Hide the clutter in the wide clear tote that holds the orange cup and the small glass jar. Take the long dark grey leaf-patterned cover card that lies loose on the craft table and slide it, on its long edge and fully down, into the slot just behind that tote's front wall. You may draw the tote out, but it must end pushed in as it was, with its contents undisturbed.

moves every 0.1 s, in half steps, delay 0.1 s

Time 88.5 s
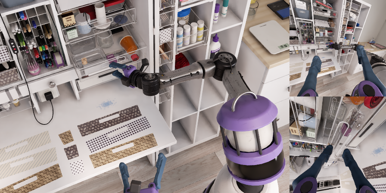C551 R458784514426527562523596486030e573775507 L492721371501507600592461502100e464789294

R485554490498468485500
R487558489498468485500
R489564488498466488500
R490568487498466488500
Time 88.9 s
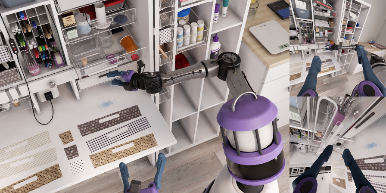C551 R455796511417536542536593492030e578776508 L492721371501507600592461502100e464789294

R492572486498466488500
R496580484496468489500e505500502
R500588484493468492500e503502501
R505594485493470495500e497508499
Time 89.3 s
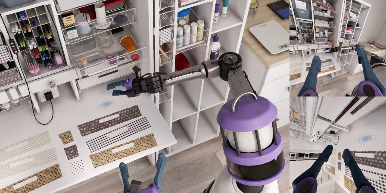C551 R453814508412544519545589500030e580777508 L492721371501507600592461502100e463789294

R510600485491474496500
R513598486491480500500
R515588489492486502500
R515568494495490503500
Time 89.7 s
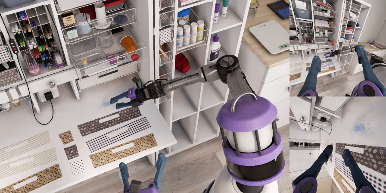C551 R455835505411546501546589503030e579780507 L492721371501507600592461502100e463789294

R511544496495494503500
R505522497
hold
hold
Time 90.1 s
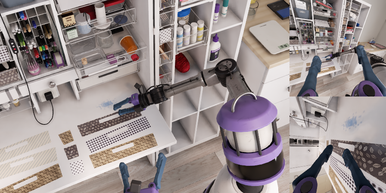C551 R457843504410544496544590502030e579785507 L492721371501507600592461502100e463789294

R500500500
R500504500
R499516498
R496528498
R497530499
